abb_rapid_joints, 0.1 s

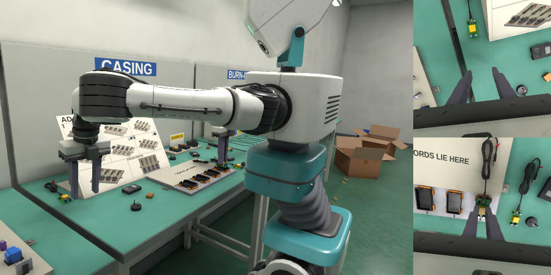R joints 104 46 -115 119 -88 73 71, 386 -188 856, 0 0 -100, 0 -100 0, 17. L joints 101 64 -111 93 -89 72 -156, 509 391 870, 14 -1 -99, -8 -100 0, 51. Torso joints 333. Base. Camera -201 782 1227, 56 -80 -23, -81 -58 5
T_ROB_R: MoveAbsJ [104.1,45.9,-114.9,119.1,-88.2,72.6,70.6], vmax, fine, tool0;
T_ROB_R: g_MoveTo 17.0;
T_ROB_L: MoveAbsJ [101.4,63.9,-110.8,92.6,-88.8,72.0,-156.1], vmax, fine, tool0;
T_ROB_L: g_MoveTo 51.1;
Set_torso [332.7];
Set_base [0.0,0.0,0.0];

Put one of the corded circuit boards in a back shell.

T_ROB_R: MoveAbsJ [103.3,45.9,-115.3,119.2,-89.3,71.8,70.8], vmax, fine, tool0;
T_ROB_R: g_MoveTo 12.1;
Set_base [0.1,0.0,0.0];
